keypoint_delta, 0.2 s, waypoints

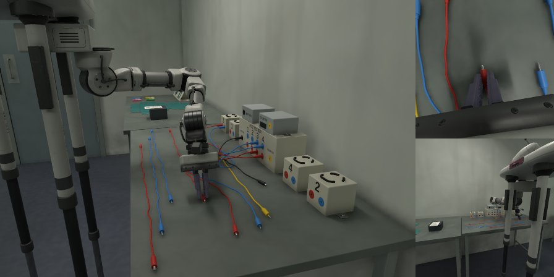R -19 404 759, 11 90 -42, -97 0 -25, 10. Base. Camera 1239, 0 29 96, 100 1 0

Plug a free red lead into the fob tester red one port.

R500490499490500498510500502
